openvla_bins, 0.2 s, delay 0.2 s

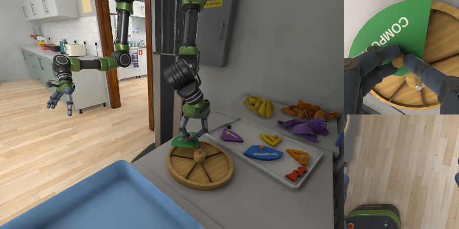R -571 -26 816, -26 96 4, -90 -26 36, 126, tips 0 -75 146, 12 74 147, -12 74 147. L 73 84 592, -8 89 45, 99 11 -5, 5, tips 0 11 145, 12 -11 146, -12 -11 145. Base. Camera 417, 3 -90 -44

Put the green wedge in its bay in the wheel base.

128 128 128 128 128 128 255 128 128 128 128 128 128 128 128 128 128 130 129 128 129 128 0 128 128 128 128 128 128 128 128 128 128 128 128
